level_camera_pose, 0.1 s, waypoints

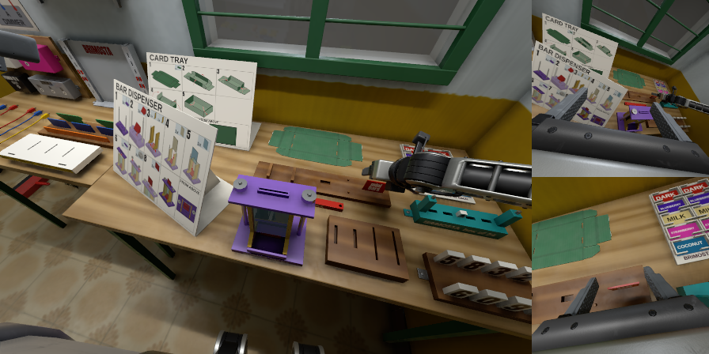R 335 438 393, 15 76 63, 97 0 -24, 80. L -278 76 238, 50 50 71, 87 -24 -44, 110. Base. Camera 522, 0 75 66, 100 0 0
R584610348515576563597500476080 L430519309550550571587476456110 B500500500

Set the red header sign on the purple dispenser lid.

R584615348515577563597500477080
